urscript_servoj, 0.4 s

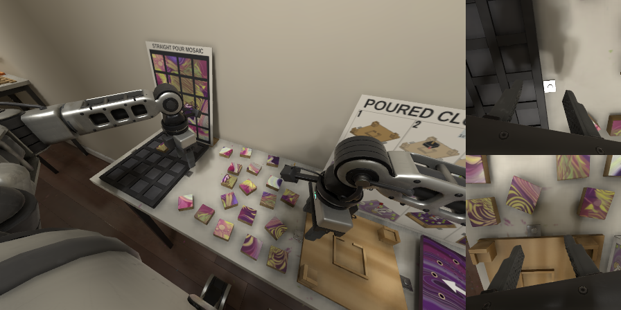R joints 77 30 -85 120 -101 94 -11, 335 -66 60, 0 1 -100, 98 18 0, 58. L joints 59 72 -62 114 81 -92 19, 383 334 60, 0 0 -100, -35 -94 -1, 58. Torso joints 377. Base. Head 25 44. Camera 115 35 434, 65 30 -69, 42 -91 0
servoj([1.3466, 0.5260, -1.4888, 2.0965, -1.7556, 1.6329, -0.1909]) # right
rq_move(121) # right
servoj([1.0291, 1.2634, -1.0870, 1.9901, 1.4069, -1.5999, 0.3272]) # left
rq_move(121) # left
set_torso([0.377])
set_base([0.000, 0.000, 0.0000])
set_head([0.4362, 0.7665])

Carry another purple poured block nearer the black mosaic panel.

servoj([1.2969, 0.9932, -1.4320, 2.2785, -1.7428, 1.5958, -0.0330]) # right
servoj([1.0852, 1.0785, -1.1592, 2.1709, 1.3712, -1.6783, 0.4271]) # left
set_base([0.000, 0.000, 0.0004])
set_head([0.4339, 0.7667])
